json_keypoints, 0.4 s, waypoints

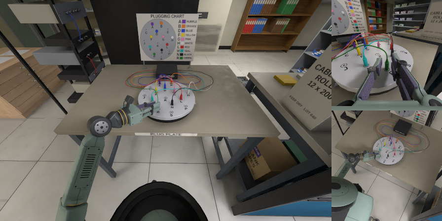R 664 -7 910, 56 -80 -21, -82 -58 2, 24. Base. Camera 237 -10 1302, 70 -9 -71, -12 -99 0
{"arm": {"points": [596.8, 89.3, 935.1, 682.1, 5.7, 910.0, 646.2, -19.6, 911.0]}, "base": [0.0, 0.0, 0.000]}

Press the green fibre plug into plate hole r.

{"arm": {"points": [578.4, 116.1, 1039.3, 655.4, 43.8, 978.3, 619.5, 18.4, 979.0]}}
